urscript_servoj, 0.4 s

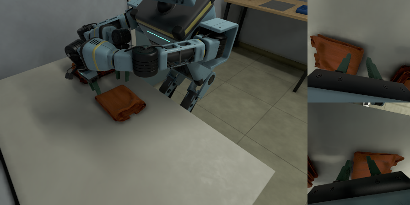R joints 105 28 -75 135 -109 99 80, 372 -55 865, 20 15 -97, -36 93 7, 46. L joints 124 -6 -94 61 97 -98 -112, 526 -55 866, -12 15 -98, 1 -99 -15, 46. Torso joints 337. Base. Camera 786 674 1443, -48 -56 -67, -76 65 0
servoj([1.8391, 0.4878, -1.3065, 2.3497, -1.9044, 1.7293, 1.4027]) # right
rq_move(149) # right
servoj([2.1728, -0.1133, -1.6406, 1.0589, 1.6980, -1.7112, -1.9539]) # left
rq_move(148) # left
set_torso([0.337])
set_base([0.000, 0.000, 0.0000])

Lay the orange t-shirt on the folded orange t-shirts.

servoj([1.8500, 0.4968, -1.3306, 2.3234, -1.9009, 1.6924, 1.7493]) # right
servoj([2.1648, -0.1133, -1.6452, 1.0628, 1.6936, -1.7035, -1.9503]) # left
